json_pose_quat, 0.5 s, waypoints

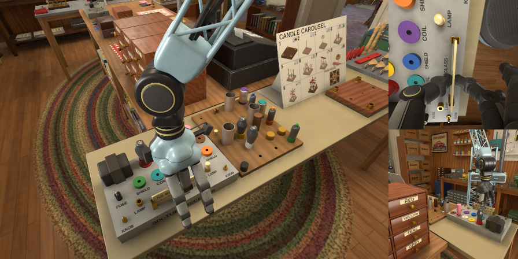R 616 24 95, -5 3 -100, -90 42 6, 0, tips 0 -12 175, 30 95 177, 0 9 178, -30 98 176. Camera 398 239 560, 44 -59 -68, -82 -58 -3
{"arm": {"position": [0.616, 0.024, 0.095], "rotation": [0.012, 0.536, -0.844, -0.027], "gripper": 0.000, "thumb": [0.000, -0.012, 0.175], "index": [0.030, 0.095, 0.177], "middle": [0.000, 0.009, 0.178], "ring": [-0.030, 0.098, 0.176]}}

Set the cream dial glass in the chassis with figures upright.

{"arm": {"gripper": 0.012, "thumb": [0.000, -0.020, 0.176], "index": [0.030, 0.105, 0.172], "middle": [0.000, 0.017, 0.178], "ring": [-0.030, 0.106, 0.171]}}
